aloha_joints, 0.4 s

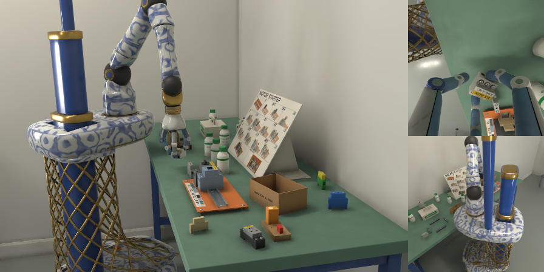R joints 75 32 -17 132 29 20 -44, 62 -336 70, 1 0 -100, 28 -96 0, 42, tips 0 -23 147, 28 14 145, -29 15 147. Torso joints 548. Base. Camera -998 -1524 516, 70 68 -24, 69 -72 -2
[1.303, 0.558, -0.301, 2.299, 0.514, 0.346, -0.765, 0.29, 0.000, -0.023, 0.147, 0.028, 0.014, 0.145, -0.029, 0.015, 0.147, 0.548, 0.000, 0.000, 0.000]

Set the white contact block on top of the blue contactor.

[1.411, 0.566, -0.279, 2.026, 0.298, 0.586, -1.194, 0.19, 0.000, -0.023, 0.147, 0.022, 0.014, 0.144, -0.023, 0.014, 0.146, 0.549, 0.000, 0.000, 0.000]
